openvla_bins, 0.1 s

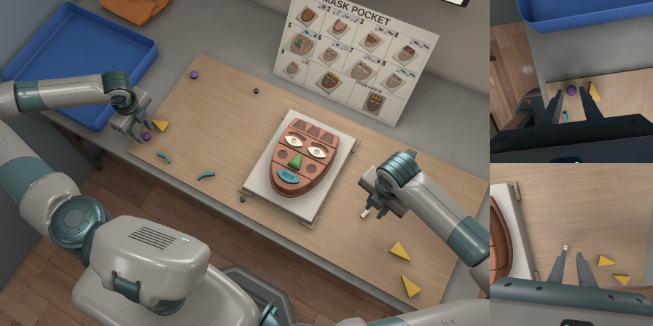R 345 123 1206, 8 40 91, 71 62 -33, 25. L -308 -91 1397, 7 39 92, 51 -81 30, 41. Base. Camera 1264, -8 -39 -92

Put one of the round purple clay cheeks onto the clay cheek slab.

128 128 128 128 128 128 51 128 129 129 128 128 128 82 128 128 128
